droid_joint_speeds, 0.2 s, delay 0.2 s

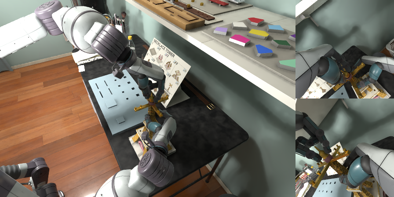R joints 43 27 26 112 82 -77 40, 680 -357 980, 17 94 -31, 98 -18 -1, 16, tips 22 38 153, 30 74 154, 6 76 154. L joints 135 -2 -87 88 68 -79 70, 680 -349 1085, 1 -1 -100, -92 38 -1, 0, tips 8 -46 154, 37 -70 155, 9 -56 87. Torso joints 362. Base. Camera 372 -719 1540, 44 57 -70, 78 -63 -2

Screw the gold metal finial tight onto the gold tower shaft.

[0.00, 0.00, 0.00, 0.00, 0.00, 0.00, 0.00, 0.98, 0.000, 0.000, 0.000, 0.000, 0.000, 0.000, 0.000, 0.000, 0.000, 0.00, 0.00, 0.00, 0.00, 0.00, 0.00, 0.00, 0.92, 0.052, 0.024, 0.001, -0.048, -0.025, 0.000, 0.000, 0.000, 0.000, 0.000, 0.000, 0.000, 0.00]
